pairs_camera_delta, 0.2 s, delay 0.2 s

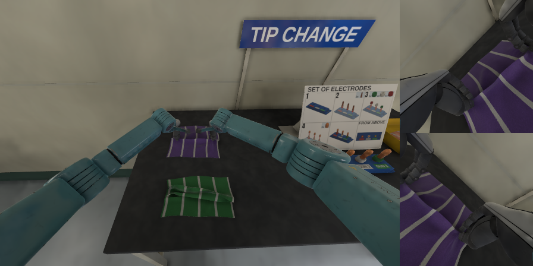R 66 24 718, 0 72 69, 1 -69 72, 0, tips 16 40 123, 22 54 125, 4 52 123. L -113 22 719, 0 72 70, -1 70 -72, 0, tips 15 -40 123, 20 -54 125, 5 -55 124. Base. Head 0 43. Camera 536, 0 -73 -68

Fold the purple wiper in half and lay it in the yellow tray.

R: position x=+0 y=-11 z=-10 rotation rx=+0.5 ry=+0.0 rz=+0.0 thumb thumb_x=+1 thumb_y=+8 thumb_z=-3 index index_x=-1 index_y=-7 index_z=-2 middle middle_x=+0 middle_y=-1 middle_z=+0 | L: position x=+0 y=-11 z=-10 rotation rx=+0.5 ry=+0.0 rz=+0.0 thumb thumb_x=+1 thumb_y=-10 thumb_z=-3 index index_x=+0 index_y=+8 index_z=-3 middle middle_x=+0 middle_y=+0 middle_z=+0
